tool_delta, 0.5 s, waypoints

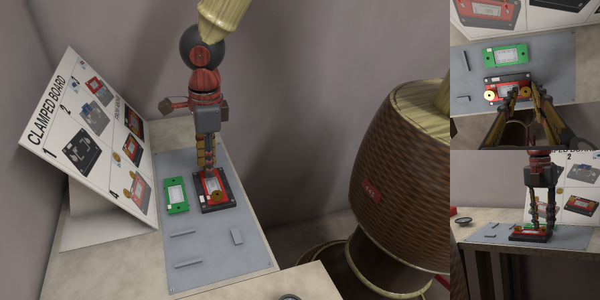R -41 441 493, 0 100 0, -19 0 98, 33. Camera 492, 0 63 78, 100 0 0

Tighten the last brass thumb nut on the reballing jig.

R499501501500500443500
